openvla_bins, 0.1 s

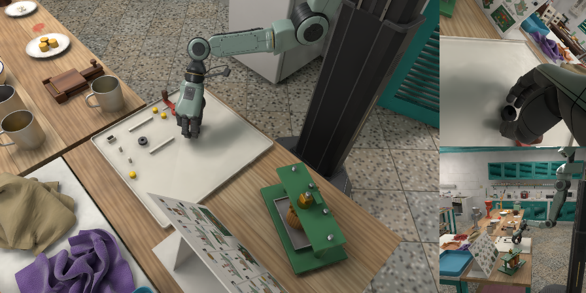R -84 -66 1057, 1 61 79, -31 75 -58, 38, tips 19 27 149, 31 85 150, 8 85 150, -13 48 80. Base. Camera 823, 0 -61 -79

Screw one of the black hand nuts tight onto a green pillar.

128 129 129 128 128 128 63 128 128 128 128 127 128 128 127 128 128 128 128 128 128 128
